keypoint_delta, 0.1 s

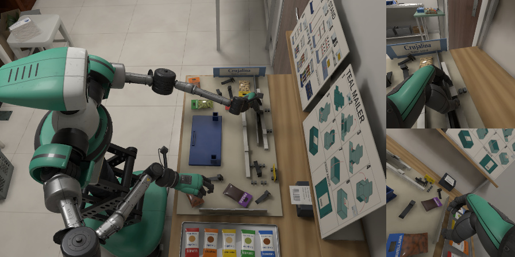R -56 1134 515, 27 96 -2, 96 -27 -5, 45, tips 15 17 124, 24 76 126, 6 76 126, -10 40 66, -22 39 60. L 227 1239 974, 58 82 -1, -1 0 -100, 25, tips 15 -19 124, 15 -74 125, 7 -44 74, -10 -40 66, -22 -39 60. Base. Camera 2079, -6 82 57, 100 7 0

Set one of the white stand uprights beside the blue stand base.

R501501500495500500503498500t501500500i500500500m500500500r500500500l500500500 L500501500501501505500501496t499500500i499500500m500500500r499500500l500499500
